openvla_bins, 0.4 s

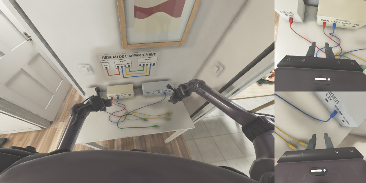R 279 64 762, -5 32 94, 56 -77 30, 27. L -228 93 678, -8 14 99, 99 -13 10, 30. Base. Head 5 52. Camera 738, 0 -61 -79

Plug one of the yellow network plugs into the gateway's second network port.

133 156 117 102 94 44 62 128 128 128 128 128 128 69 128 128 128 128 128
